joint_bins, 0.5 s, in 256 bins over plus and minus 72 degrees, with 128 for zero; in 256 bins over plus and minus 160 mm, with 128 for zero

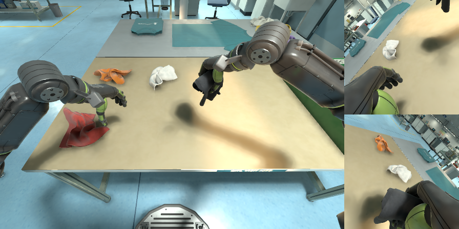R joints 78 46 -61 113 68 -77 32, 501 -124 1009, 6 4 -100, 86 51 7, 24, tips 15 27 124, 21 66 125, 4 66 125, -13 67 121, -28 69 109. L joints 45 51 -29 130 61 -93 30, 422 198 959, -1 0 -100, -91 41 1, 80, tips 15 1 124, 20 -94 125, 4 -94 125, -13 -95 122, -27 -95 107. Torso joints 369. Base. Head 0 50. Camera 99 1 1334, 64 0 -77, 0 -100 0

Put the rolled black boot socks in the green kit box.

128 128 128 128 128 128 128 61 128 128 128 128 128 128 128 128 128 128 128 128 128 128 128 128 128 128 128 128 128 128 212 128 128 128 128 128 128 128 128 128 128 128 128 128 128 128 128 129 111 128 128 128
